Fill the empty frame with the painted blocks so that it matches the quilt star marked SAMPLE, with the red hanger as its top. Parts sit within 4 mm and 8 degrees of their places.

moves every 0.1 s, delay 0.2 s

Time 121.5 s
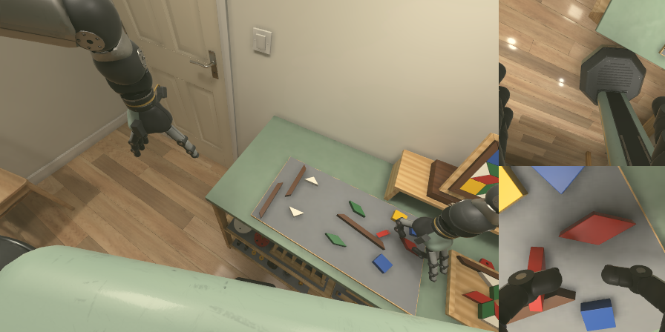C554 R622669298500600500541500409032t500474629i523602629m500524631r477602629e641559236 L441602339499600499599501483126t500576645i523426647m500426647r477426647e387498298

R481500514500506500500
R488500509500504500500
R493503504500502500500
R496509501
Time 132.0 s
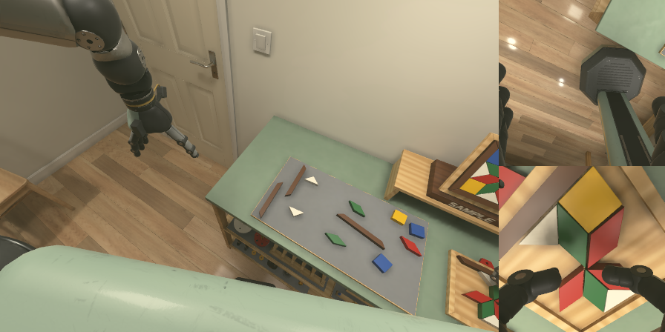C554 R677668262501600496537496407033t500474629i523603629m500524631r477601631e641552217 L441602339499600499599501483126t500576645i523426647m500426647r477426647e387498298

R458499534500482500500
R458500534501481500500
R458500534501481500500
R458500533500481501500
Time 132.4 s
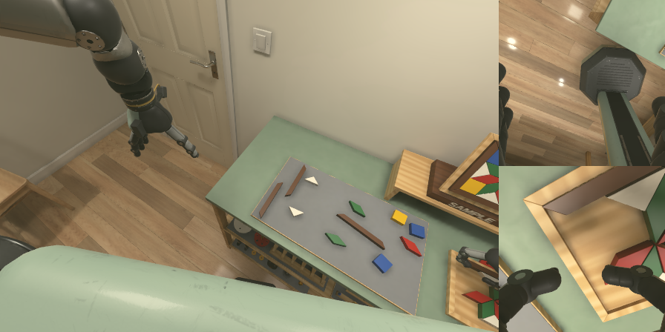C554 R662667274501600497559497419033t500474629i523602630m500524631r477601631e641553220 L441602339499600499599501483126t500576645i523426647m500426647r477426647e387498298

R459499533500482501500
R458499534501481500500
R457499534501481500500e497511534
R458500533501482501500e496509535
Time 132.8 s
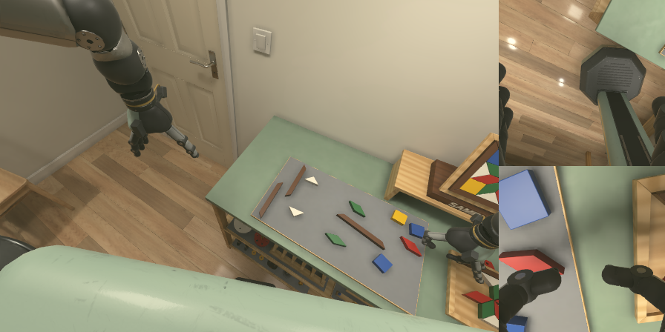C554 R643668291501600498581498442033t500474629i523602630m500524631r477601631e642558229 L441602339499600499599501483126t500576645i523426647m500426647r477426647e387498298

R458500534501481501500
R458500534500481500500
R459499534500481500500
R459499534500481501500
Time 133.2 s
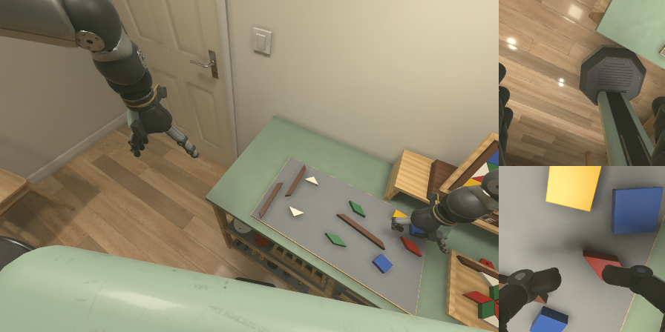C554 R627668304501600499593499463033t500474629i523602630m500524631r477601631e640562243 L441602339499600499599501483126t500576645i523426647m500426647r477426647e387498298

R459500532500481501500
R464500528501482500500
R471499523501483500500
R479499516500488500500
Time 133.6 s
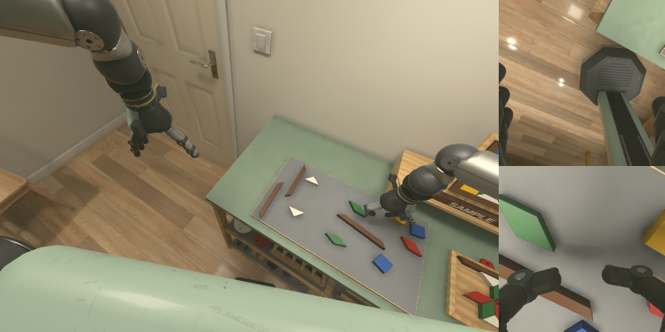C554 R607668321500600499600500495033t500474629i523602630m500524631r477601631e635567260 L441602339499600499599501483126t500576645i523426647m500426647r477426647e387498297

R487499509500493500500e492497516
R494499503
R499499500501499500500
hold
